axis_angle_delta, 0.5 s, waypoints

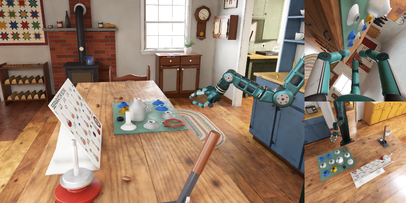R 555 -318 119, 73 -58 -35, 27 -22 94, 26, tips 0 -24 151, 17 10 150, -17 10 150. Base. Camera 938 976 525, -10 -95 -31, -99 11 0

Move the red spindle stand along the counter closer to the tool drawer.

position: 9.4 11.1 3.5; rotation: 0.66 -0.71 -0.25 34.3; gripper: 3.8; thumb: 0.0 -0.3 0.2; index: 0.7 0.4 0.3; middle: -0.7 0.4 0.3
